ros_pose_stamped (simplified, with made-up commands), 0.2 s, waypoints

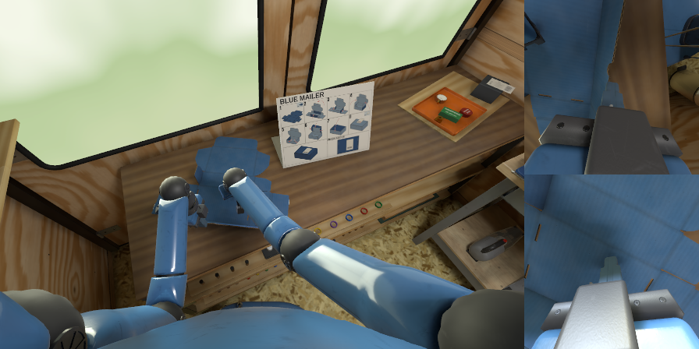R 577 122 19, 31 17 -93, 49 -87 1, 0. L 423 208 76, -2 -13 -99, -99 10 1, 0. Base. Head 0 56. Camera 97 -1 860, 56 0 -83, 0 -100 0
right_pose: {position: {x: 0.5773, y: 0.1224, z: 0.0189}, orientation: {x: -0.951, y: -0.250, z: -0.176, w: 0.043}}
right_gripper: {position: 0.0000}
left_pose: {position: {x: 0.4230, y: 0.2081, z: 0.0759}, orientation: {x: 0.669, y: -0.740, z: 0.042, w: 0.055}}
left_gripper: {position: 0.0000}
base: {forward: 0.0000, left: 0.0000, turn_left: 0.000}
head: {pan: 0.000, tilt: 0.977}

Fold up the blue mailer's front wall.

right_pose: {position: {x: 0.5740, y: 0.1214, z: 0.0086}, orientation: {x: -0.953, y: -0.250, z: -0.166, w: 0.043}}
right_gripper: {position: 0.0003}
left_pose: {position: {x: 0.4595, y: 0.2077, z: 0.0697}, orientation: {x: 0.666, y: -0.737, z: 0.078, w: 0.084}}
left_gripper: {position: 0.0004}
base: {forward: -0.0001, left: -0.0001, turn_left: 0.000}
